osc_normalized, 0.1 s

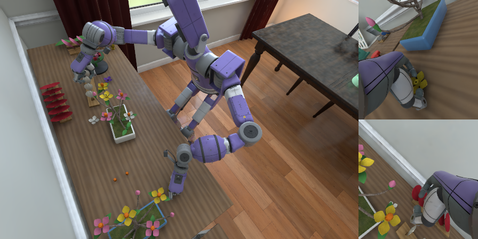R 587 -243 257, 1 0 -100, 100 6 1, 12, tips 17 28 107, 18 66 108, 6 44 74, -10 40 66. L 572 371 -2, 1 1 -100, -81 -58 -2, 19, tips 16 -23 106, 17 -70 107, 7 -43 70, -10 -41 62. Base. Camera 769 477 923, -45 -34 -83, -71 69 11

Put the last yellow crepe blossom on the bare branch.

[0.000, 0.000, 0.000, 0.000, 0.000, 0.000, 0.76, 0.000, 0.000, 0.000, 0.000, 0.000, 0.000, 0.000, 0.000, 0.000, 0.000, 0.000, 0.000, 0.000, -0.023, 0.063, 0.000, 0.000, 0.000, 0.64, 0.000, 0.000, 0.000, 0.000, 0.000, 0.000, 0.000, 0.000, 0.000, 0.000, 0.000, 0.000, 0.000, 0.000, 0.000]
